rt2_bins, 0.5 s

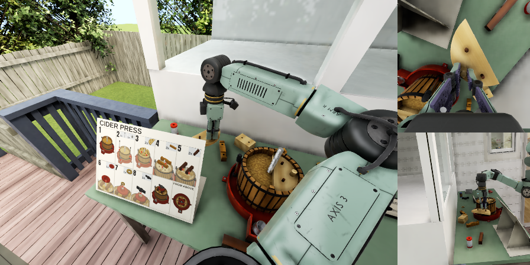R 664 150 975, 0 0 -100, 89 46 0, 14. Base. Head 22 40. Camera 235 32 1350, 71 29 -64, 38 -93 0

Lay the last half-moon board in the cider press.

0 118 111 139 128 128 55 240 128 128 128 128 128
